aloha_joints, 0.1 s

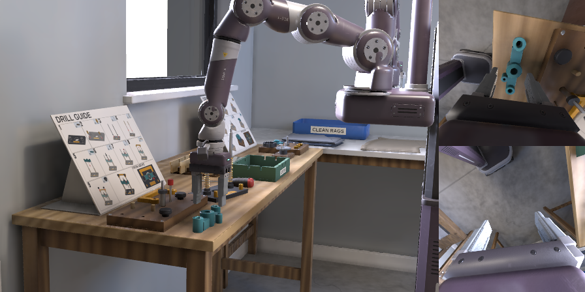R joints 92 -4 31 118 0 35 13, 51 -461 306, 0 0 -100, 96 -27 0, 94. L joints 27 67 -2 103 -4 12 -114, 413 370 63, 0 2 -100, 100 -3 0, 58. Torso joints 868. Base. Camera -83 1644 407, 34 -93 -15, -94 -35 2
[0.466, 1.172, -0.037, 1.799, -0.074, 0.202, -1.993, 0.62, 1.611, -0.078, 0.545, 2.068, 0.007, 0.609, 0.224, 1.00, 0.868, 0.000, 0.000, 0.000]

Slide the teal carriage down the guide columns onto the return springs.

[0.483, 1.197, -0.035, 1.775, -0.002, 0.200, -2.065, 0.62, 1.611, -0.077, 0.545, 2.067, 0.006, 0.608, 0.226, 1.00, 0.868, 0.000, 0.000, 0.000]
